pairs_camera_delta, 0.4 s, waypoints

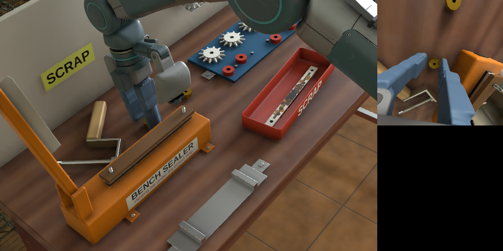R -73 -11 1054, 23 78 58, 71 27 -65, 30. Base. Camera 740, -8 -72 -69

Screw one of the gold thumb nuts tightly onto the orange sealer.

position x=+0 y=+5 z=+6 rotation rx=+0.0 ry=+0.0 rz=+0.0 | base forward=+0 left=+0 turn_left=+0.0
